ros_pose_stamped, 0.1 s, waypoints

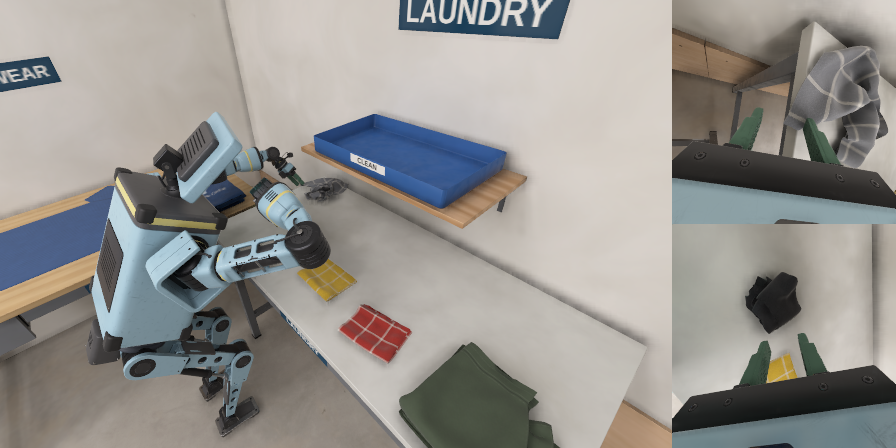R 457 -145 150, 47 8 -88, 88 -3 47, 39. L 770 328 4, 42 -43 -80, -3 -89 46, 57. Base. Camera -6 -1035 860, 48 65 -59, 78 -62 -6
right_pose: {position: {x: 0.4567, y: -0.1453, z: 0.1497}, orientation: {x: 0.689, y: 0.681, z: 0.203, w: 0.140}}
right_gripper: {position: 0.0390}
left_pose: {position: {x: 0.7696, y: 0.3282, z: 0.0044}, orientation: {x: 0.948, y: 0.039, z: 0.213, w: 0.235}}
left_gripper: {position: 0.0573}
base: {forward: 0.0000, left: 0.0000, turn_left: 0.000}

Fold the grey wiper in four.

right_pose: {position: {x: 0.4567, y: -0.1452, z: 0.1501}, orientation: {x: 0.689, y: 0.681, z: 0.203, w: 0.140}}
left_pose: {position: {x: 0.7691, y: 0.3270, z: 0.0118}, orientation: {x: 0.948, y: 0.039, z: 0.213, w: 0.233}}
base: {forward: -0.0006, left: -0.0006, turn_left: 0.000}
